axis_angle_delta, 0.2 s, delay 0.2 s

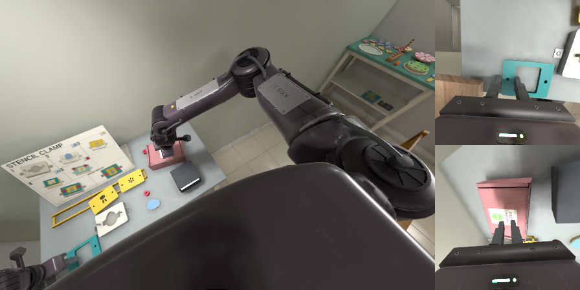R 526 31 114, 36 15 -92, -93 15 -34, 13. L 285 521 22, 14 1 -99, 13 -99 0, 30. Base. Camera 115 -27 727, 44 -24 -86, -47 -88 0

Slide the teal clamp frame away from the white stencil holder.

right position: -3.3 -4.2 4.1; rotation: 0.33 -0.94 0.10 0.1; gripper: 6.0
left position: -0.1 -0.1 -0.7; rotation: 0.65 -0.74 0.16 0.4; gripper: 2.3
base: 0.0 0.0 0.0
